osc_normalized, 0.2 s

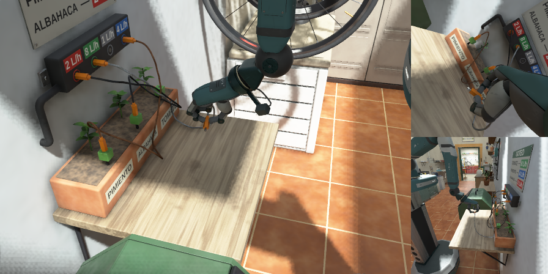R 540 27 123, 25 -22 -94, 92 36 16, 2, tips 18 33 107, 19 55 109, 7 45 63. Base. Camera 218 724 619, 34 -74 -58, -91 -41 -2

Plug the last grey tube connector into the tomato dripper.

[0.117, -0.082, 0.092, -0.170, -0.119, 0.092, 1.00, 0.000, 0.000, 0.000, 0.000, 0.000, 0.000, 0.000, 0.000, 0.000, 0.000, 0.000, 0.000]
